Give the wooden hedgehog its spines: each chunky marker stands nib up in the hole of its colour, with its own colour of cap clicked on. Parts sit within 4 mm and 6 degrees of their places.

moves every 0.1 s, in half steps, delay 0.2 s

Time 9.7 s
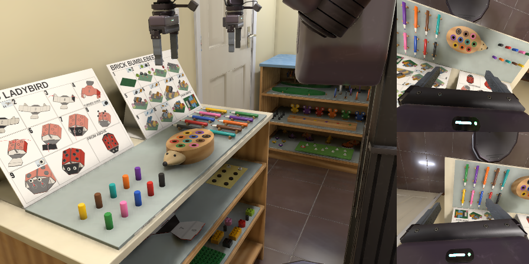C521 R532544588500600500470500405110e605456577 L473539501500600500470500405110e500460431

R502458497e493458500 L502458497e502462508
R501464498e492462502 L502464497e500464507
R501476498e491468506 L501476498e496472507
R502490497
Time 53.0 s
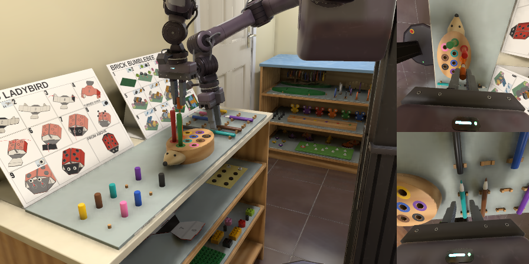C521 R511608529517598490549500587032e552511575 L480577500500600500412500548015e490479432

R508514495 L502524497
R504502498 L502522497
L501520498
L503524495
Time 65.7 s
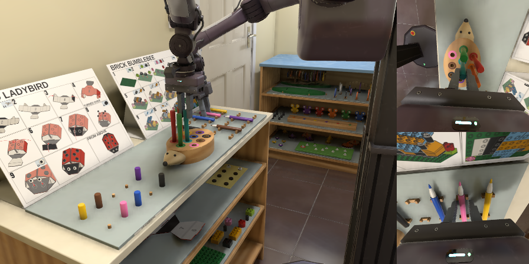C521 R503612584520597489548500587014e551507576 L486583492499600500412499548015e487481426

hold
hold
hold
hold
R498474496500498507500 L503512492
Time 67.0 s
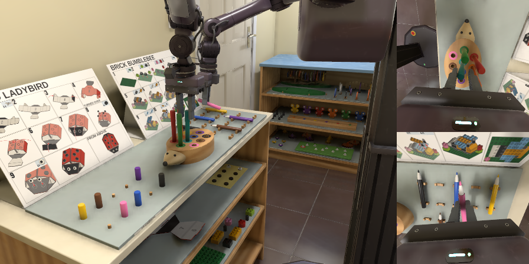C521 R501596572484599496533509594013e579498590 L486583492500600500413500548026e488480425

R497476441504486534500 L496440481500500500504
R497476441504486534500 L480454446
R497476438506484535500 L465478413
R495476437506484535500 L459496397
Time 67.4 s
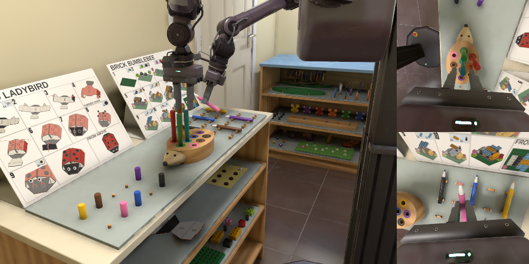C521 R500591559459591497519512597013e591497592 L484573486500600500413500549030e487474418

R496476440506486535500 L457504396e504490417
R496476443506486535500 L460508400
R498476444506486535500 L461510401
R497474441505486537500 L461518401
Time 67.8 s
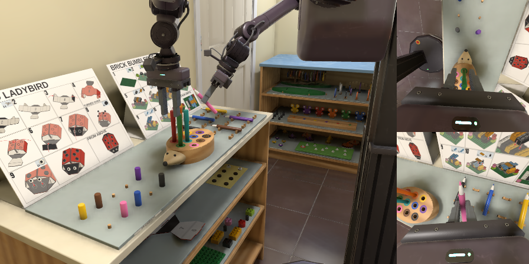C521 R499586546437578495505510599013e598497592 L474573464500600501413500548030e488472398

R497474441505486537500 L460526400
R496474440506484535500 L460534403e516512446
R495474442506486535500 L463542407e515524450
R495478452504488531500e469530497 L462548411e513538451
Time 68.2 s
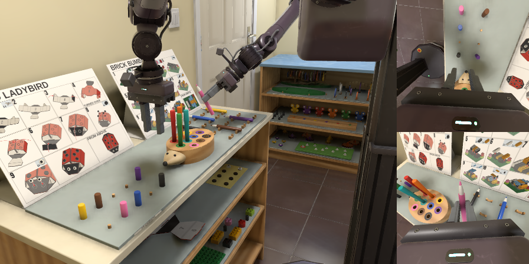C521 R499581533420559490491505599013e599501591 L465579442500600500413500549030e492475382

R498482463504490524500 L465552413e514544459
R500488478503494514500 L467554414e515542462
R502496494501498506500 L468556417
L472548429
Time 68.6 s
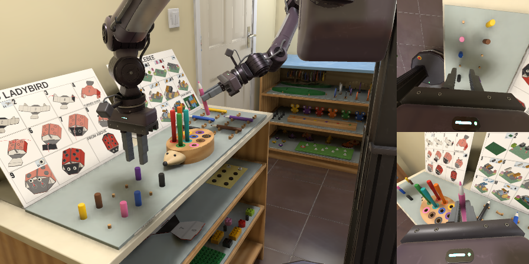C521 R498577525412545486484500599013e595506590 L458589425501600500413500549030e495481374

R503500499 L479538444e506530487
L488518471e505526492
L499504490e501510498
hold
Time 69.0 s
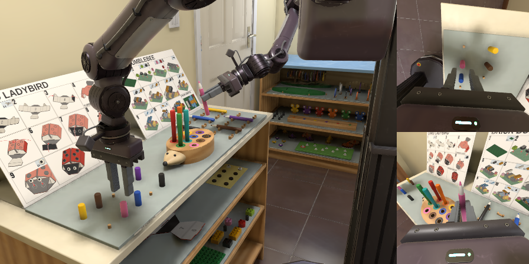C521 R498577525411544485484500599013e594507590 L452600410501600500413500549030e498489368

hold
L502498501
hold
L501498503
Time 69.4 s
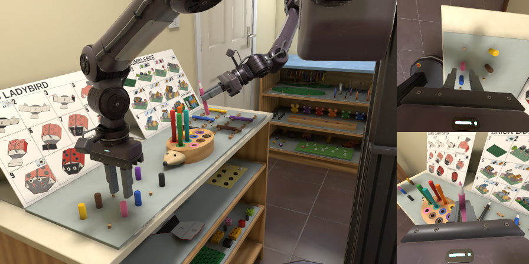C521 R498577525411544485484500599013e594507590 L452600410500600500413500549030e498489368

L502498504
hold
hold
hold
R501500469500498504500 L504516500
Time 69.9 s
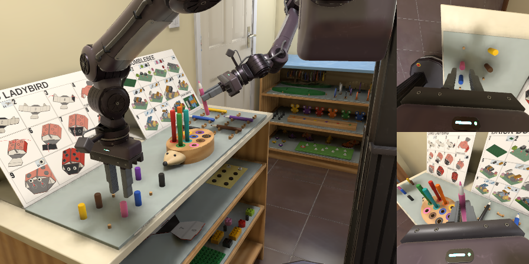C521 R498577525411544485484500599013e594507590 L452599411500600500413500548030e498489368

R499502435498496511500 L504536500
R498504411497494512500 L503540499
R499504399496492514500 L501536498
R500504397497492515500e436578452 L501528498
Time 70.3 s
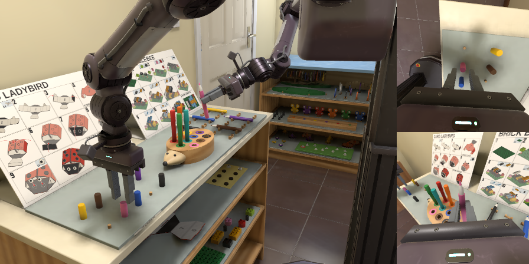C521 R498577515410540483481500598013e590512588 L452605411500600500413500549030e497491369

R497504398497494515500e439576444 L503520499499500502470
R485506405497492515500e445566441 L503510499
R472510418497492515500e451554442
R470520450496494509500e465532458 L502498501
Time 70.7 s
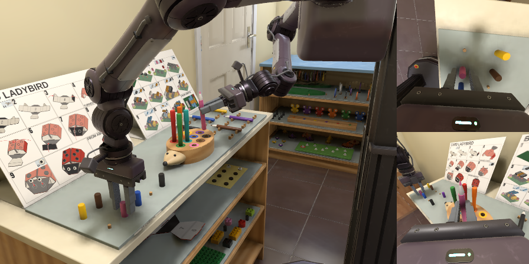C521 R495579490407528476475500597013e573532575 L452611411500600500413500549028e496495372

R477528480497498505500
R489526498
R501522503
R503518502
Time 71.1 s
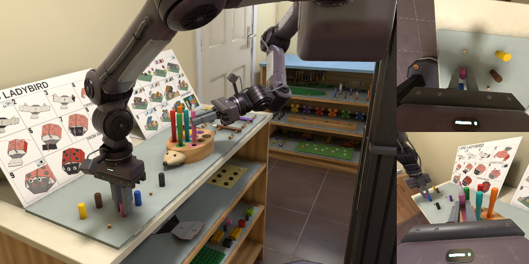C521 R490584483406522473473500596013e569538568 L452611411500600500413500548015e496495372

R504516500
R502510501
hold
R503500502
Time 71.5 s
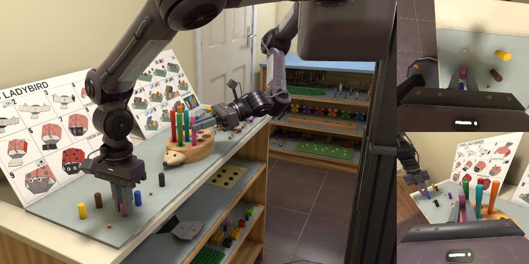C521 R490588483406522473473500596013e569539567 L452611411500600500413500548015e496495372

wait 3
R503498502
R502498504
hold
hold
R503516502 L503484502
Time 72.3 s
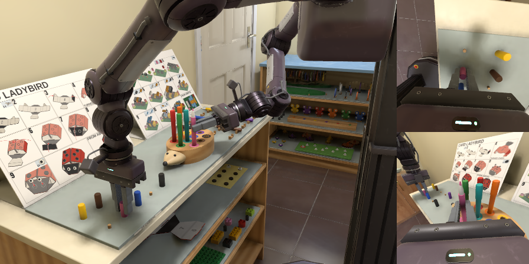C521 R490588483406522473472501596013e569539567 L452611411500600500413500548015e496495372

R503530502 L503468502
R503528502 L502456501
R503520502503500499513 L503450502
R503512502 L507446507
